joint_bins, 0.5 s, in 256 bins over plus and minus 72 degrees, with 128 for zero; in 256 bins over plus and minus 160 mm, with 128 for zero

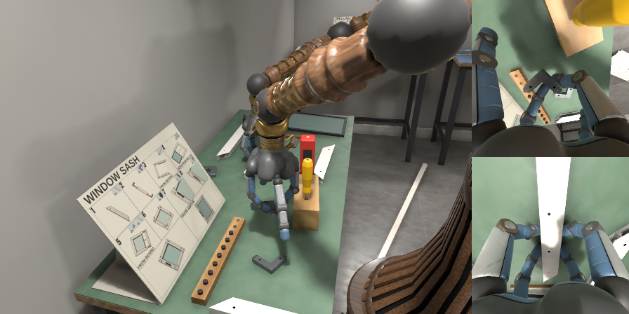R joints 8 65 -97 73 66 -78 102, 666 96 18, 0 -3 -100, 84 -54 2, 51, tips 0 -35 177, 35 3 177, 3 35 178, -35 -2 177. L joints 88 90 -124 125 69 -63 81, 428 482 97, 0 1 -100, -78 -63 -1, 13, tips 0 16 178, 126 0 172, 0 -16 178, -126 0 172. Torso joints 469. Base. Camera 83 1179 653, 48 -75 -46, -85 -52 -6

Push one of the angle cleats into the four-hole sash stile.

128 128 128 128 128 128 128 47 128 128 128 128 128 128 128 128 128 128 128 128 103 138 138 126 146 127 65 0 128 128 128 126 128 129 128 128 128 133 128 130 131 128 128 128
